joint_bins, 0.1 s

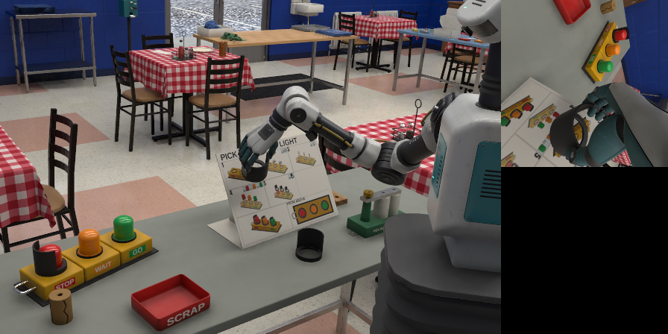R joints 20 47 107 44 -88 -48, 490 -467 267, 20 -53 -82, 67 69 -28, 63, tips 15 6 124, 21 90 125, 4 79 124, -12 79 122, -28 81 109. Torso joints 450. Base. Camera 269 1050 854, 15 -92 -37, -98 -18 4

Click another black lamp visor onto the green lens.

131 124 130 121 138 140 128 128 125 129 129 129 128 128 128 128 128 127 128 128 127 128 128 128 128 128
